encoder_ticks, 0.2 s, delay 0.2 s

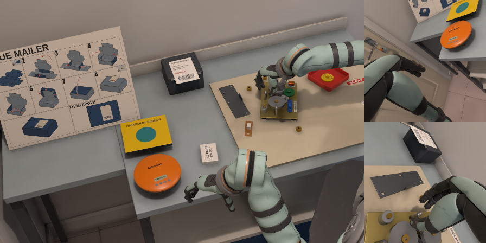R joints 1 61 -14 114 45 -78 83, 417 -421 82, 6 -2 -100, 90 -42 6, 28, tips 13 22 105, 18 63 106, 4 61 105. L joints 19 -6 -19 131 43 -146 73, 391 102 194, 0 0 -100, -100 0 0, 81, tips 13 10 103, 18 -89 104, 3 -89 105. Torso joints 329. Base. Camera 83 775 1222, 33 -62 -71, -92 -39 -8
2060,2739,1889,3349,2557,1158,2996,28,13,22,105,18,63,106,4,61,105,2259,1980,1833,3539,2533,385,2880,81,13,10,103,18,-89,104,3,-89,105,329,0,0,2048

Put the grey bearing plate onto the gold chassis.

2093,2806,1841,3274,2590,1403,2752,17,12,26,104,18,54,105,4,54,105,2258,1982,1832,3538,2533,387,2880,81,13,10,103,18,-89,104,3,-89,105,329,0,0,2048
